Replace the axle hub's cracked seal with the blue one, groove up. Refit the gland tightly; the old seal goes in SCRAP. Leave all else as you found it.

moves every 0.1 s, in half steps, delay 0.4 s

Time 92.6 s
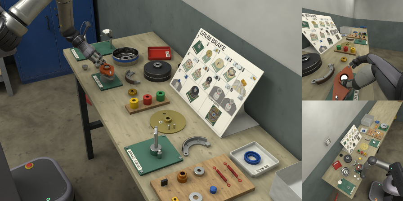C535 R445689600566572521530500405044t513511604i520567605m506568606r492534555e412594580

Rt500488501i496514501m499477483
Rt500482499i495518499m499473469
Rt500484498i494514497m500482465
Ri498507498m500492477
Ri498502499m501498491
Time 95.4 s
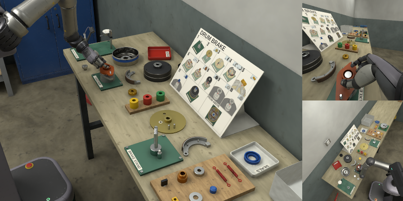C535 R449698601566572521530500405025t513513604i513564605m505537561r492534554e414602583

R498500499
hold
Rt499500500
Rt499505500i500495500
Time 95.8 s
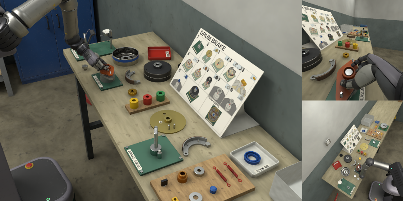C535 R449700601566572521530500405031t513509605i513569605m505537562r492534556e414603584

hold
Ri500495500
Rt499504500i500495500
Rt499504500i500495500
Rt499504500i500498500
Rt499505500i500501500
Rt499505500
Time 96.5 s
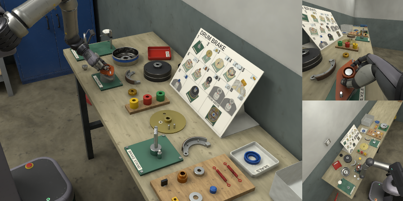C535 R449700601566572521530500405025t514513605i513564605m505537562r492534556e414603584

Rt499504499i500494499
Rt500510498i501486498m500500498r500500498
Rt500517496i502480495m500500497
Rt500512497i501486497r500500497
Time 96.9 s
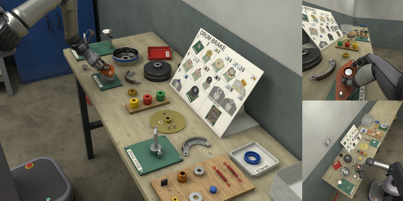C535 R449700601566572521530500405021t514516605i513564605m505537562r492534556e414603584

Rt500507499i501492499m500500497
Rr500500498
Rt500510498i501490498m500500497r500500498
Rt500508498i501492498r500500498
Rm500500497r500500498
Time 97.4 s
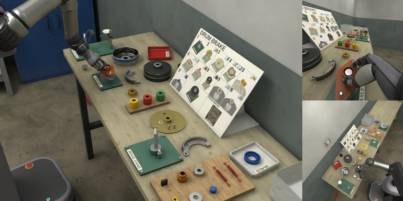C535 R449700601566572521530500405020t514517605i513561605m505537558r492534552e414603584

Rr500500498
Rm500500498r500500498
hold
R498492499
R498480499m500501499r500501499
R500464500
R498452499
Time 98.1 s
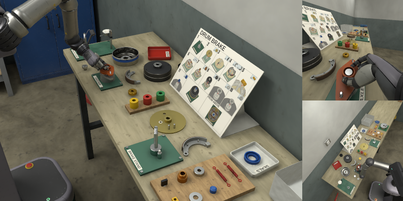C535 R449700601566572521530500405020t514517604i513562605m505537554r492534549e414603584

R498444499
R498444499t500510499i501490499r500501499
R498454499t501511498i501488498
Rt501513498i501486497
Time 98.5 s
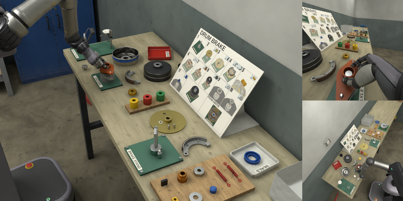C535 R449696601566572521530500405020t513517604i513562605m505538553r492535548e414600583

R497486501t502515497i502484496
Rt502517496i502483495
Rt502518495i502482495
Rt502518496
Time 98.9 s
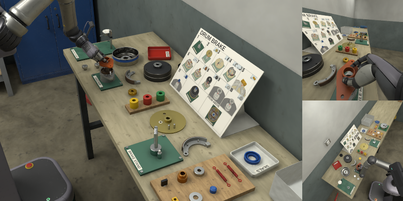C535 R449688601566572521530500405020t513517604i513561605m505538553r492536547e413594579

R499498497
R501498485
R504498468500502500500
R508498437
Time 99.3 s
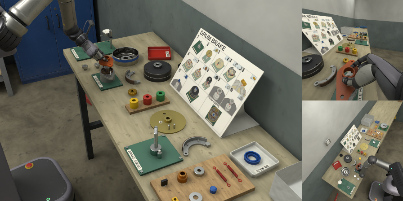C535 R449688601566572521530500405019t513517604i512561605m505538553r492536547e413594579

R513498408500506500500
R517498384500508500500
R519498372500510500500
R518500367500510500500
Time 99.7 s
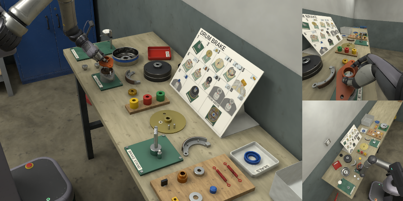C535 R449688597566572521530500405020t513517604i512561605m505538553r492536547e413593577

R518506369500510500500
R516532381500510500500
R514560399498510499500
R508590431498510499500
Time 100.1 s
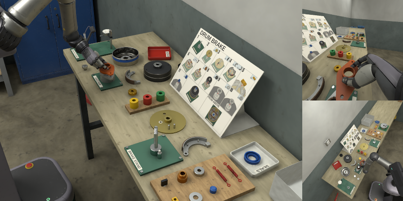C535 R453688577567572518525500403020t513517604i512561605m505538553r492536547e417589568

R504606461
R501600485
R497584495500502500500
R496560499
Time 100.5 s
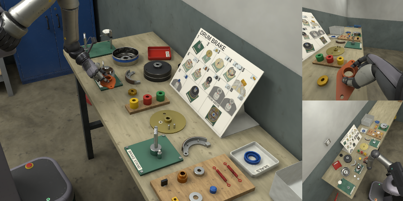C535 R455696560568572514520500402020t513517604i512561605m505538553r492536547e423594564

R496540501
R497522501
R497510501
hold
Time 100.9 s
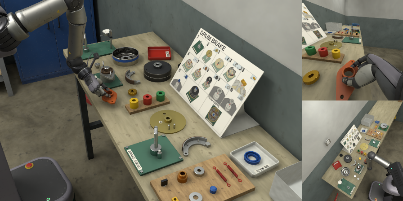C535 R456711558568572513518500402020t513517604i512561605m505538553r492536547e428609568

hold
hold
Rt501514497i502487497
Rt500505499i500496499
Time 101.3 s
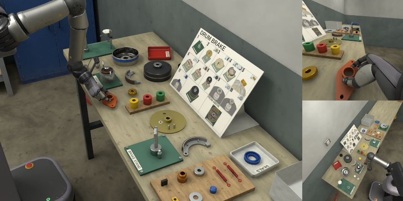C535 R456713558568572513518500402020t514517604i513560605m505538553r492536547e429612569

Rt500499500i500501500
Rt500498500i500502500
Rt500497500i500503500
Rt500496500i500504500
Rt499487500i499513500m500499504r500499504
Rt499480499i500521499m500499506
Rt498480498i499522498m500499506r500499504
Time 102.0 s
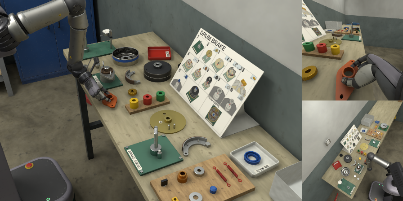C535 R456714558568572513518500402023t514514604i513563605m505538553r492536547e429612569

Rt498486498i500516498m500500505r500499504
Rt499495499i500501500r500499504
Rt500504501i500493502m500500502r500499503
Rt500507502r500500502
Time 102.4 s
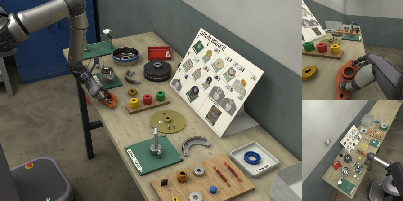C535 R456714558568572513518500402050t513496604i513583604m505536559r492535551e429612569

Rm500500501
R497496501t500506501i500497501
R498484499t500511501i500491501m500500499r500500499
R498466499t500518501i501483501m500500497r500500497
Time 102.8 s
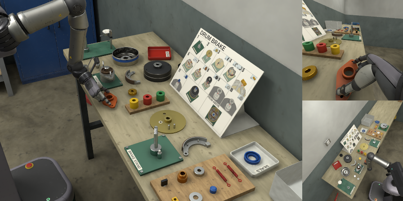C535 R456714558568572513518500402052t513494604i513582605m505536562r492534555e429612569

R500430500500494500500t500518500i501482500
R499400504499486502500t500492499i500508499m500500502r500500502
R494380519499472502500
R487382540498458506500m500500502r500500502
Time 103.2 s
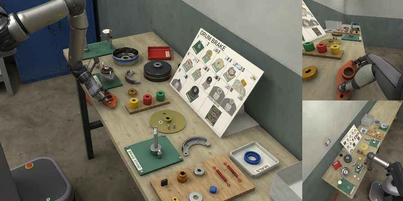C535 R456712558568572513518500402036t513506605i513572607m505536561r492534554e428610568

R480410573496446505500i500505499
R475442601496436507500
R472472623494432506500
R472488632494432506500
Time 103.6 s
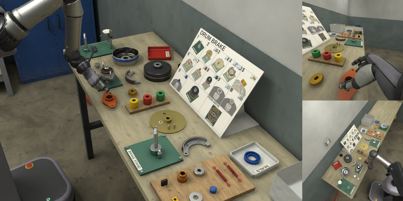C535 R455695560565573521530501405045t513500605i513579606m505536562r492534555e422593563

R471496634494438506500
R471502625496446505500
R477512596497460503500
R484522560497472503500
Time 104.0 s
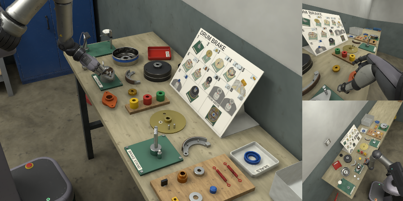C535 R451688578551576540562500421048t513498604i513581605m505536562r492534555e414585565

R493522529
hold
hold
hold
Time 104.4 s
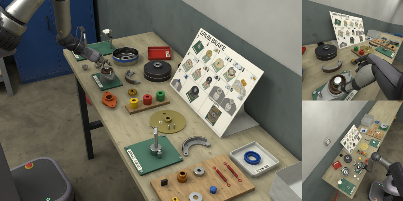C535 R447690596537579549580499440048t513498604i513581605m505536562r492534555e412586570

hold
R502510507t500501500
R506524513
R510542520e513540530
R512552521e517552533
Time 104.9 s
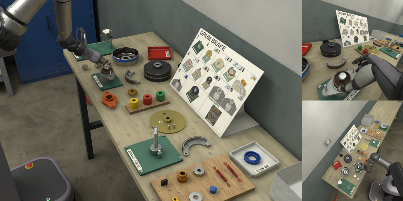C535 R447692597536579550581500442048t513498604i513581605m505536562r492534555e413587571

R509554518e517554531
R505548510e515548524
R503532505
hold
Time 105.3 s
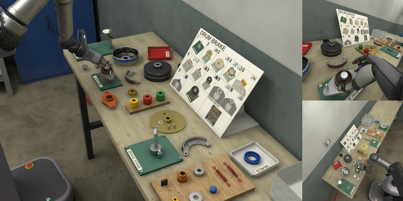C535 R448696599536579550581500442047t513499604i513581605m505536562r492534555e415592575

hold
hold
hold
Rt500505500i500495500
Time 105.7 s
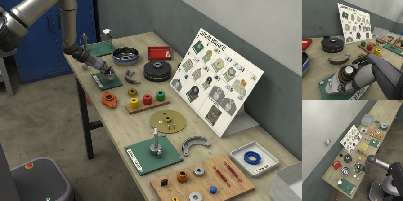C535 R449703601536579550581500442047t513499604i513581605m505536562r492534555e417598578

hold
Rt500505500i500495500
Rt500504500i500495500
Rt500504500i500495500
Rt500504500i500495500
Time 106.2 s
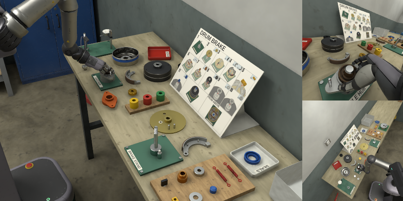C535 R449704601536579550581500442042t513502604i513577605m505536562r492534555e417599578

Rt499500500i500499500
Rt501511500i501488500m500500499r500500499
Rt502524497i502476497m500500497r500500497
Rt502532494i503468493
Rm500500497r500500498
Rt503532493i503468492m500500497r500500498
Rr500500498
Rm500500497r500500498
hold
Rm500500498r500500498
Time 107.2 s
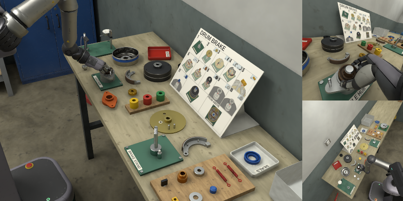C535 R449704600536579550581500442033t513508605i513571606m505536559r492534552e417599578

Rm500500498
hold
R497494501m500501498r500501498
R497484501501500498500
R497474501
R497464501
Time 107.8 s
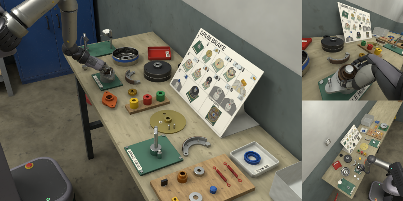C535 R449704600536579550581500442033t513508605i514571606m505537554r492534549e417599578

R498456499t505532493r499501499
R496448499
R494444498
R494440498
R494454498
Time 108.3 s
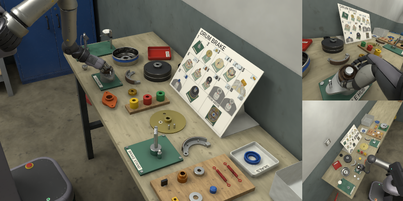C535 R449701601536579550581500442033t511508605i514571606m505538553r492535547e415595577

R497474501
hold
hold
hold
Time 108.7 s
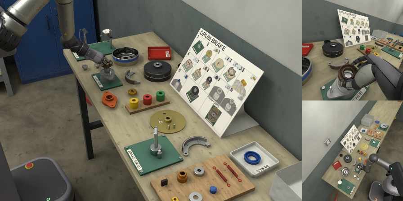C535 R449692600536578550581499442034t514508605i514571606m505538553r491536546e412587573

hold
R501486496500502500500
R506472489500508500500
R519466460500516500500
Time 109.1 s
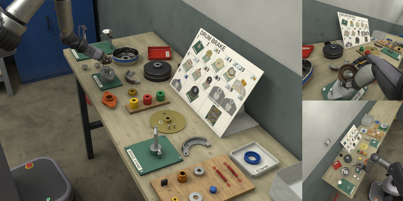C535 R449690601536579550581500442034t514508605i514571606m505538553r491536546e411586572

R536468430500526500500
R550480400500536500500
R559490385500544500500
R563496380500550500500
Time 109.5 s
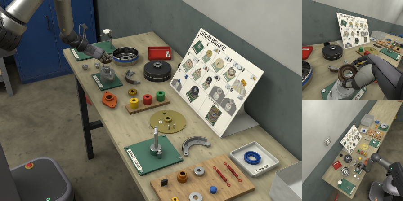C535 R450687599538579549579500439034t514508605i514571606m505538553r491536546e410584570

R563498380500554500500
R565498380500554500500
R563498380500552500500
R562498381500548500500
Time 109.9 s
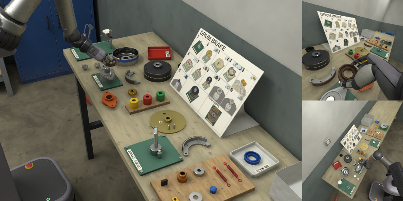C535 R459685581547579540564500423034t514508605i514571606m505538553r491536546e412581562

R558500387500542500500
R547498408500530500500
R534498433500520500500
R519498462
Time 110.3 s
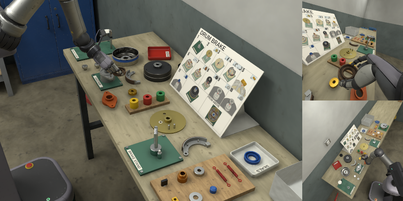C535 R470685562556579525540501408034t514508605i514571606m505538553r491536546e416582555

hold
R501498496498502499500
hold
hold
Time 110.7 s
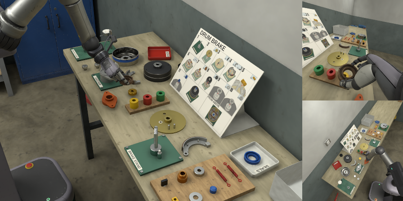C535 R477685549559579517526501404034t514508605i514571606m505538553r491536546e419583550

R497498501
B501500503
B503500513
Rt504532492i501468492 B506501528
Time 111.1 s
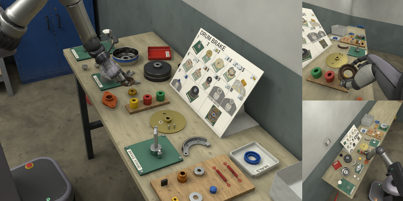C535 R477685548559579516526500403034t514508605i514571606m505538553r491536546e419583550

B510502544
B514502556
B516502566
Rt498532493 B517503573
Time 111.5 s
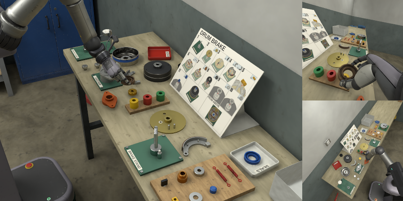C535 R478684553559579518529500404034t515508605i513571605m505538553r491536546e420583554

B518503577
B518503577
B517503574
Rt498532493 B516503567
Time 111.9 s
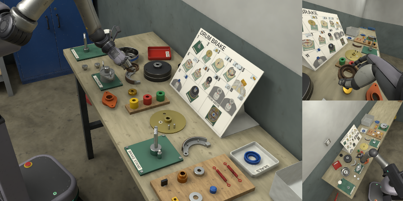C535 R482685585555579528546500411033t518508605i511570605m505538553r491536546e424583575

B514502558
B510502546
B507501532
B504500516
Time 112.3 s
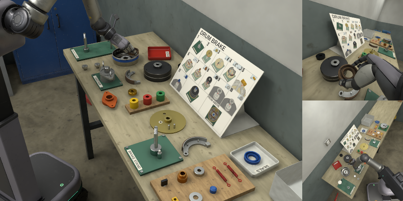C535 R478685622548579539563500423033t516508605i511570605m505538553r491536546e423583600

Rt499532493
hold
hold
hold
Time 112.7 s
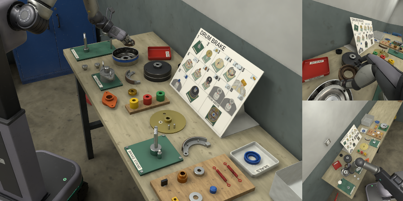C535 R473685639544579543571500429034t514508605i511570605m505538553r491536546e422583611

hold
hold
hold
R510498508500498500500
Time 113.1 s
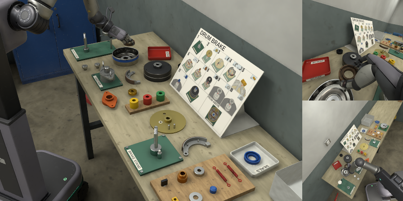C535 R474685638544579544571500429034t512508605i511570605m505538553r491536546e422583611

R523498518500494500500t500532493i506468492
R551498538500488500500
R575498554500480500500
R595498569500472500500
R604498574500466500500
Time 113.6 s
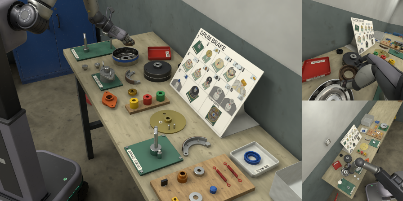C535 R474685639543579544571500430034t512508605i511570605m505538553r491536546e422584611

R609496578501460498500t507531493
R609498578501458498500
R608514575501458498500
R600536568501458498500t507532493i499468492
